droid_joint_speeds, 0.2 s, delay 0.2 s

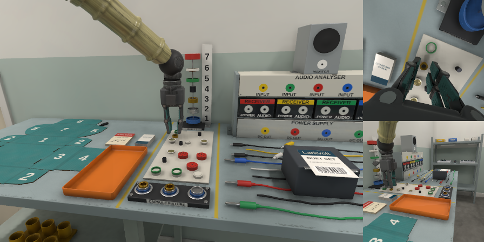R joints 113 3 -49 86 -124 54 135, 728 -636 46, -1 -1 -100, -39 -92 1, 26. Torso joints 615. Base. Camera 5 -450 316, 91 -27 -31, -29 -96 -3

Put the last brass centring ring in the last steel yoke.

[-0.04, 0.02, 0.03, -0.01, 0.02, -0.04, -0.01, 0.80, 0.010, 0.000, 0.000, 0.00]
